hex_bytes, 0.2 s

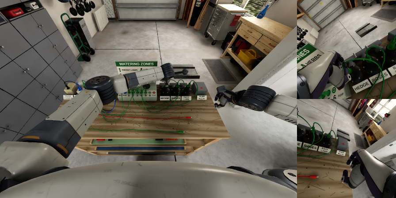R 381 465 322, -10 99 5, 37 0 93, 10, tips 17 30 106, 18 65 107, 7 43 74, -10 40 66, -21 39 60. L 131 514 526, 11 99 1, 0 1 -100, 0, tips 18 -37 104, 19 -57 106, 7 -44 69, -10 -40 62, -21 -39 56. Base. Head 0 53. Camera 1518, 0 80 60, 100 0 0

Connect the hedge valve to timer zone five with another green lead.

800800800800800800E5680080080080080080080080080080080080080080080080D7FE77C800800800FE97F480C8127F47F68128007FF7E98018027E0800800800800800800800800
